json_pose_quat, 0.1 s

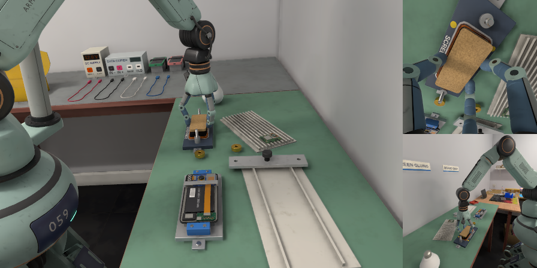R 314 384 47, -1 0 -100, 98 19 -1, 50, tips 0 -47 148, 22 14 148, -22 13 148. Base. Camera 531 -441 430, -24 86 -45, 97 23 -8
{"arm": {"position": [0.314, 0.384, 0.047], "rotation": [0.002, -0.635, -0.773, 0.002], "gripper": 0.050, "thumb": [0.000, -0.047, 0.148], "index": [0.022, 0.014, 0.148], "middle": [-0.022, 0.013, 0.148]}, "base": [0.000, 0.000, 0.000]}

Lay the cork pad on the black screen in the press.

{"arm": {"position": [0.314, 0.383, 0.044], "rotation": [0.003, -0.634, -0.773, 0.001], "gripper": 0.036, "thumb": [0.000, -0.042, 0.148], "index": [0.020, 0.010, 0.147], "middle": [-0.021, 0.011, 0.147]}}
